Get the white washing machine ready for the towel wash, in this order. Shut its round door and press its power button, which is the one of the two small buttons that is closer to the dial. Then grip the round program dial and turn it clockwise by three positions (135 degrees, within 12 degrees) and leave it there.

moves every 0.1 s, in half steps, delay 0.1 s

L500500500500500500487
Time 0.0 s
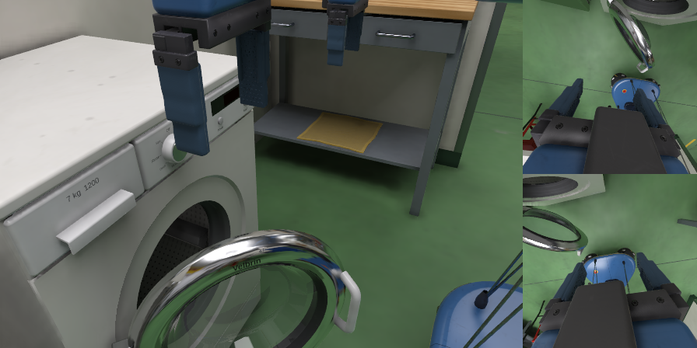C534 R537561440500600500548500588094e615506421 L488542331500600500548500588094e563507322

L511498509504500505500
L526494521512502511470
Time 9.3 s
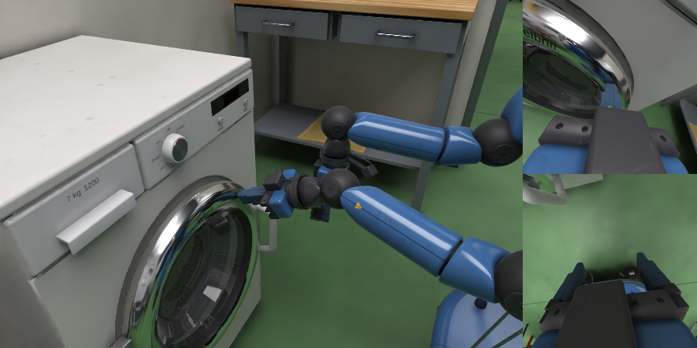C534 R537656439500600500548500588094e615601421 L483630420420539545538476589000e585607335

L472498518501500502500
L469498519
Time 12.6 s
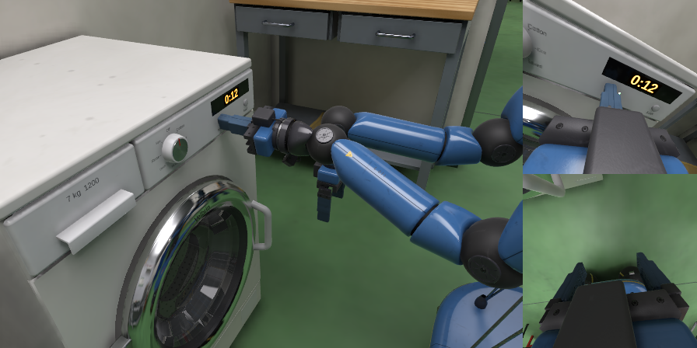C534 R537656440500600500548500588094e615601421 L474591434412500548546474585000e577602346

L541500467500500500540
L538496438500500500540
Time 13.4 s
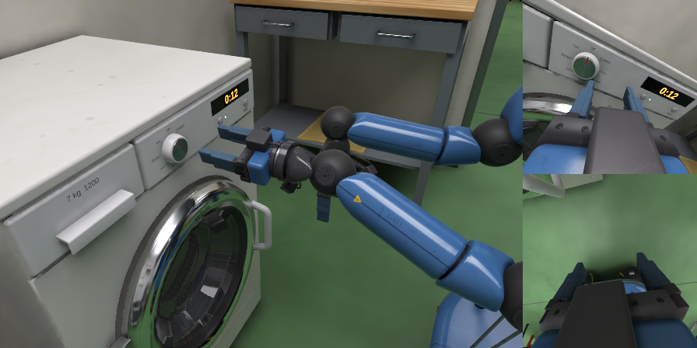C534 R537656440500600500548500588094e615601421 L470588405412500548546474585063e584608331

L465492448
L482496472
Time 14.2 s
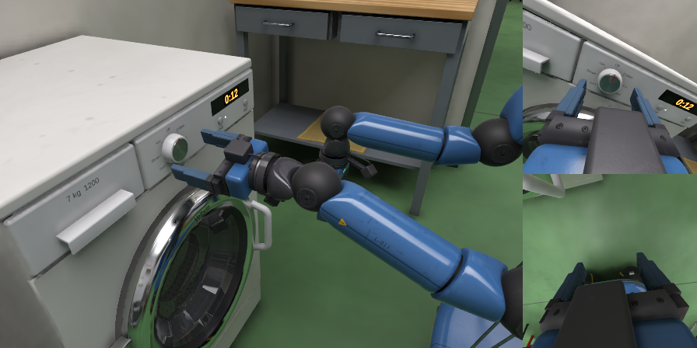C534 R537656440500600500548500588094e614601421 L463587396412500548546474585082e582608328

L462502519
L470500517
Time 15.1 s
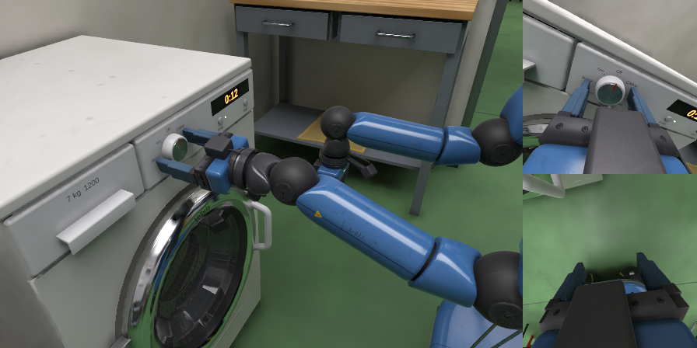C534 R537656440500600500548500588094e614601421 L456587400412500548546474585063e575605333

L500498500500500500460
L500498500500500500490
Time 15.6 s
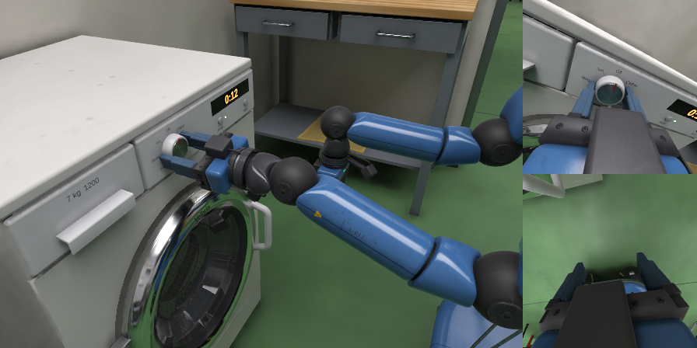C534 R537656440500600500548500588094e614601421 L456587400412500548547477585051e574605333

L500498500450500528500
L500498500438500534500
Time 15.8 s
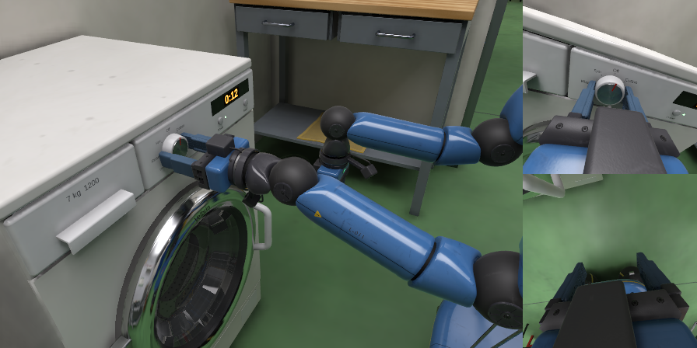C534 R537656440500600500548500588094e614601421 L456587400412500548548494588051e574605333

L500498500431500539500
L500498500431500539500
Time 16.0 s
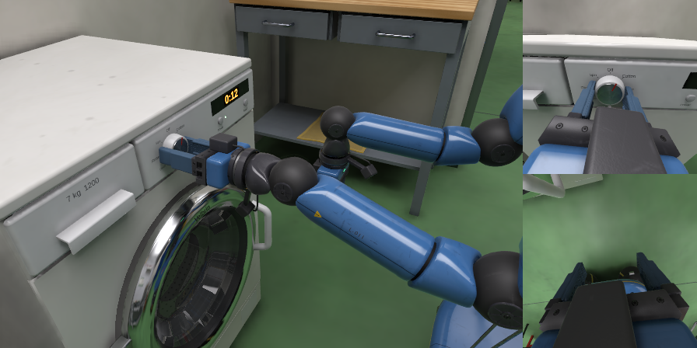C534 R537656440500600500548500588094e614601421 L456587400412500548547523585051e574605333

L500500500431500539500
L501500502431500539500
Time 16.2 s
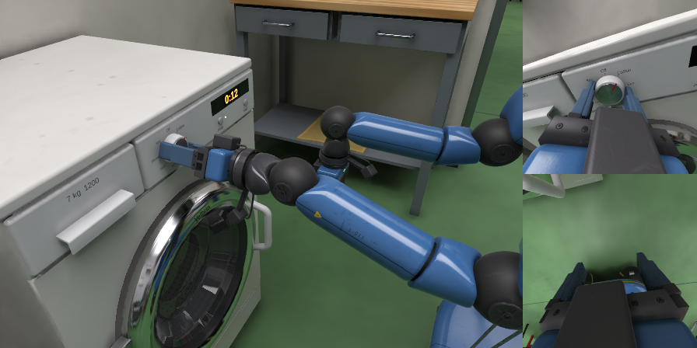C534 R537656440500600500548500588094e614601421 L455587400412500548541551575051e574605333

L501500502430500537500
R499500498 L501500502430500537500
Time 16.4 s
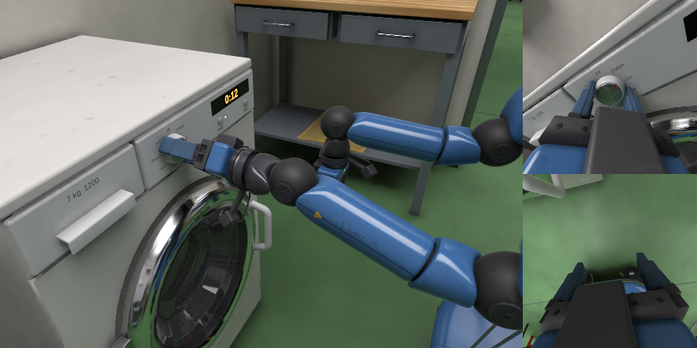C534 R537656440500600500548500588094e614601421 L455587400412500548532575559051e574605333

L501500502431500539500
L501502504431500539500
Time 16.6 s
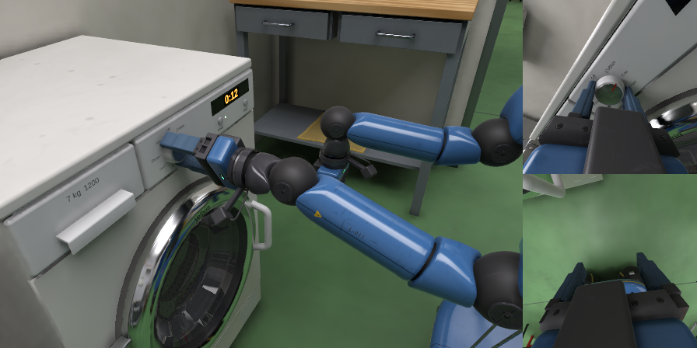C534 R537656440500600500548500588094e614601421 L455587400412500548520591536051e574605333

L501502504430500537500
L501502504430502537500
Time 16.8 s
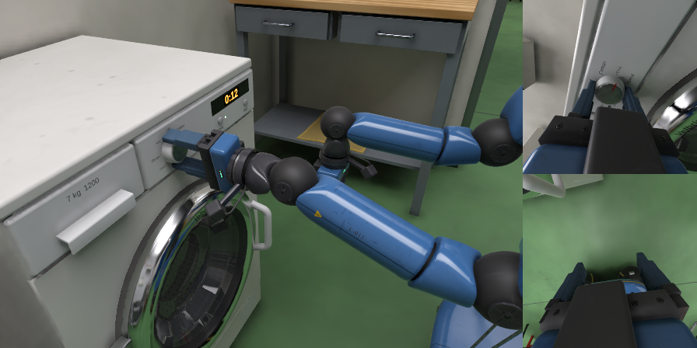C534 R537656439500600500548500588094e614601421 L455587400412500547506599511051e574605333

L501502504434502535500
L501504504441500531500
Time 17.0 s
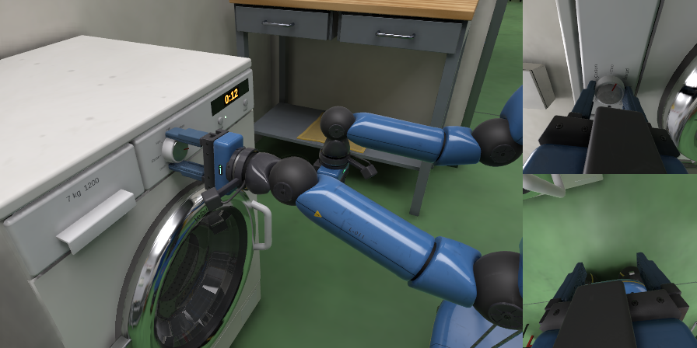C534 R537656440500600500548500588094e614601421 L455587400412500548491598484051e574605333

L501504504455500524500
L501504504471502514500
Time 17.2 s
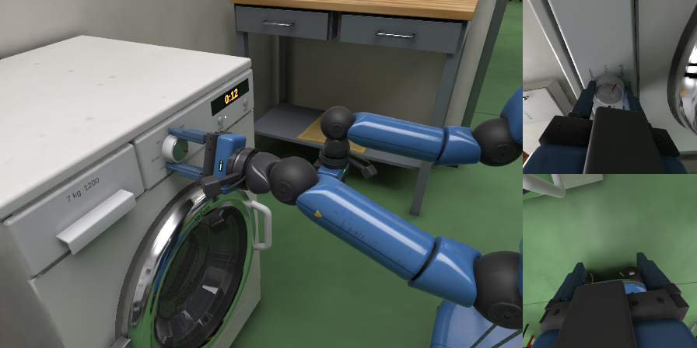C534 R537656440500600500548500588094e614601421 L455587400412499547480591464051e574605333

R501500502 L501504504486502507500
hold
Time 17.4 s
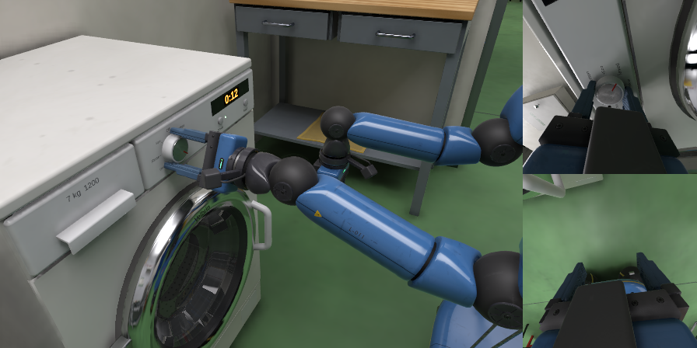C534 R537656440500600500548500588094e614601421 L455586400412499548476587456051e574605333

hold
hold
L501506504501500497520
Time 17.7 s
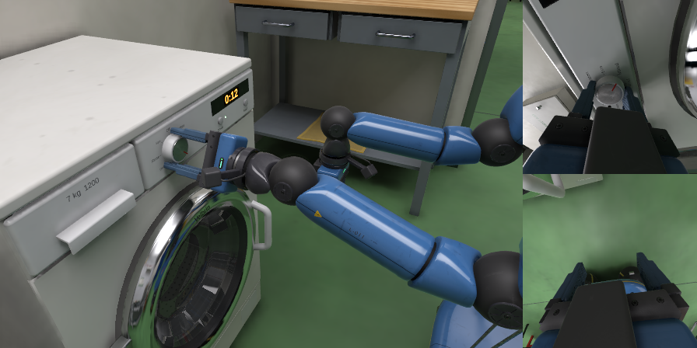C534 R537656440500600500548500588094e614601421 L455586400412499548475586456051e574605333

hold
hold
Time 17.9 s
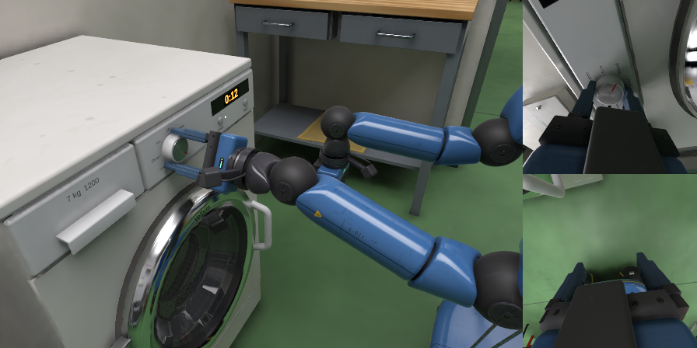C534 R537656440500600500548500588094e614601421 L455586400412499547475586456051e574605333

hold
hold
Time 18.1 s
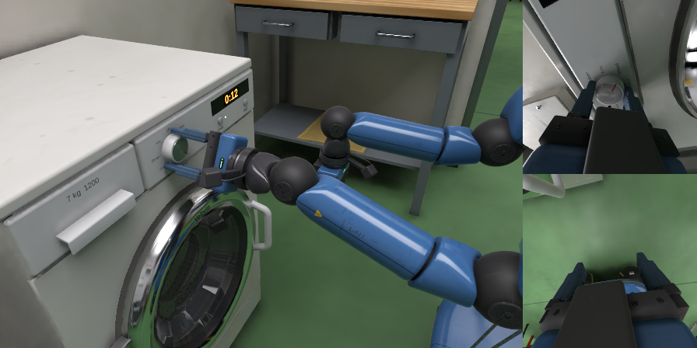C534 R537656440500600500548500588094e614601421 L456587400412500548476586456060e574605333

hold
L514498491500500500506
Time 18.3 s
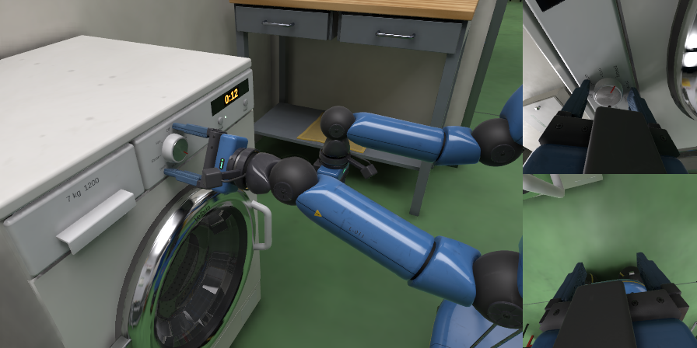C534 R537656440500600500548500588094e615601421 L456587401412500548476586456071e574605333

L535498479
L559498467500500500511
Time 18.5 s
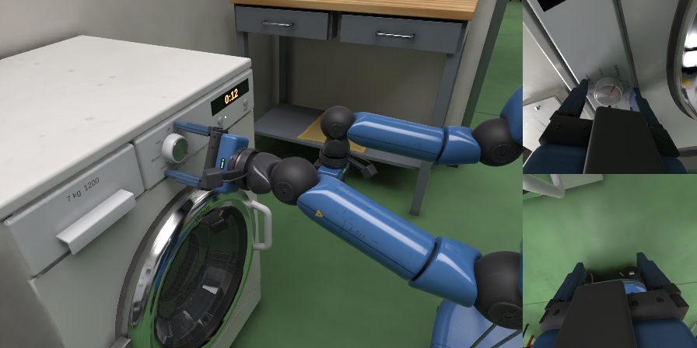C534 R537656440500600500548500588094e614601421 L457587400412500548476586456077e576605332

L577498459
L579498458500502500506
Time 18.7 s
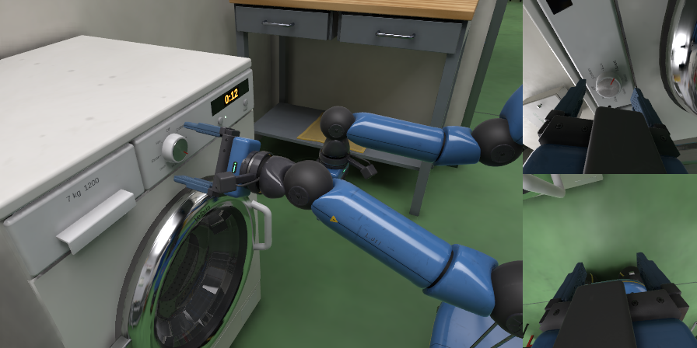C534 R537656440500600500548500588094e614601421 L461587397412500548476586456084e581607329

L566500465
L543500477
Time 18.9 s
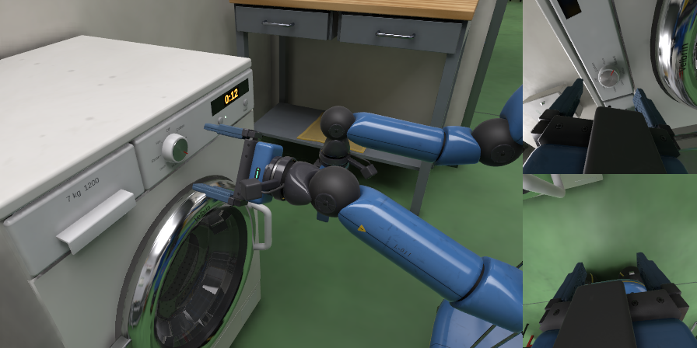C534 R537656440500600500548500588094e614601421 L472587391412501548476586456094e589609324

L518500490
hold
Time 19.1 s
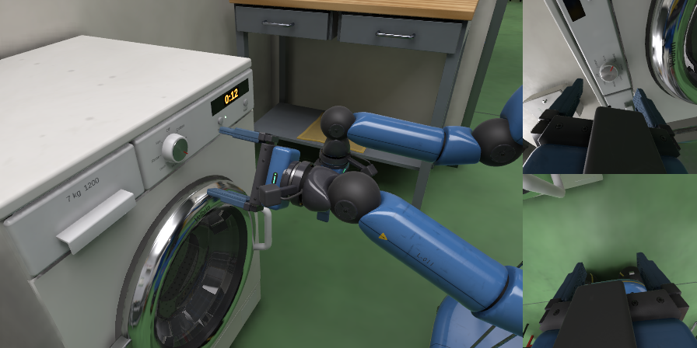C534 R537656440500600500548500588094e614601421 L477587388413501548476586456094e594610321

hold
L500498500
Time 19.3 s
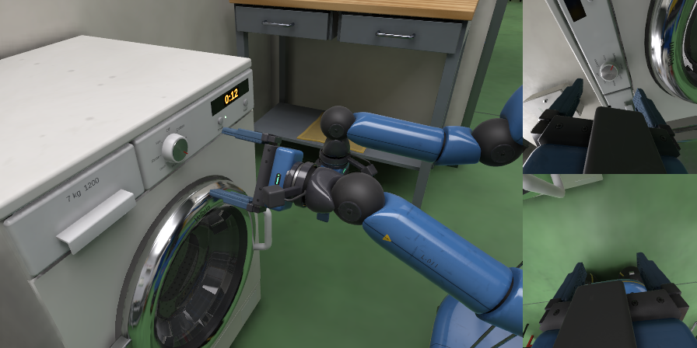C534 R537656440500600500548500588094e614601421 L478587388413501548476586456094e595610321

hold
hold
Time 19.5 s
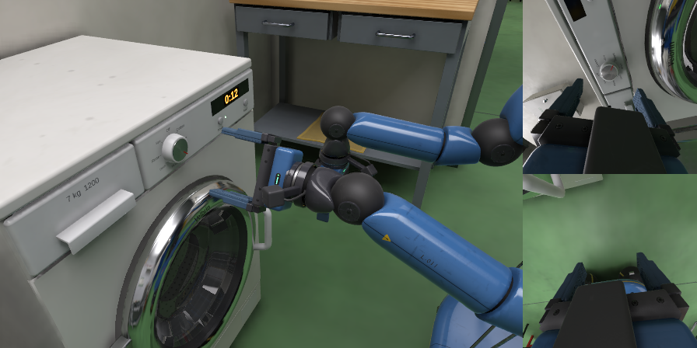C534 R537656440500600500548500588094e614601421 L478587388412500548476586456094e595610321

hold
hold
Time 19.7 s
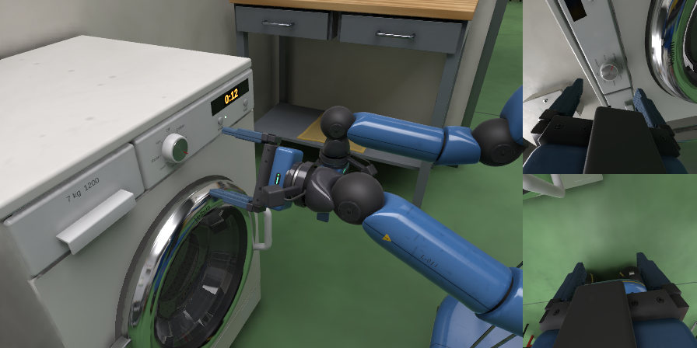C534 R537656440500600500548500588094e614601421 L478587388412500548476586456094e595610321

hold
hold
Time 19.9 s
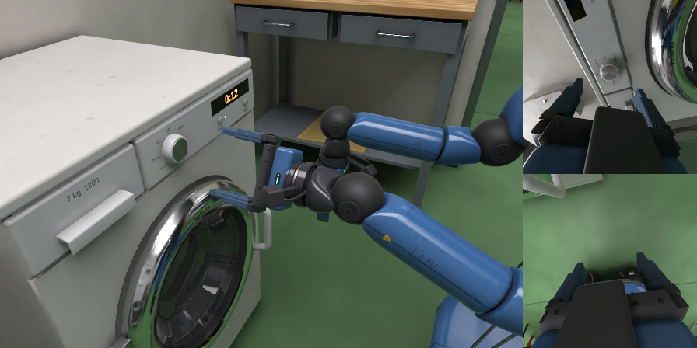C534 R537656440500600500548500588094e614601421 L478587388413500548476586456094e595610321

hold
hold
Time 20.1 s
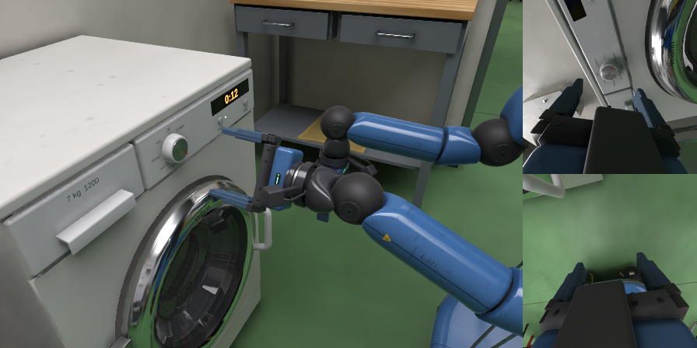C534 R537656440500600500548500588094e614601421 L478587388412500548476586456094e595610321

done
